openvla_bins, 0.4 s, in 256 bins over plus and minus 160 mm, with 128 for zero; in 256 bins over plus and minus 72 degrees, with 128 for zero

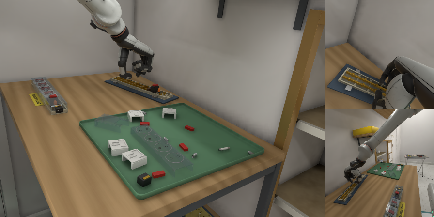R -115 -121 1097, -6 90 44, 75 -25 62, 9, tips 24 45 155, 25 89 156, 9 62 105, -14 56 93, -30 55 84. Camera 365, 8 -92 -38

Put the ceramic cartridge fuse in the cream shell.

164 149 75 126 133 131 33 128 128 128 128 128 128 128 128 128 128 128 128 128 128 128
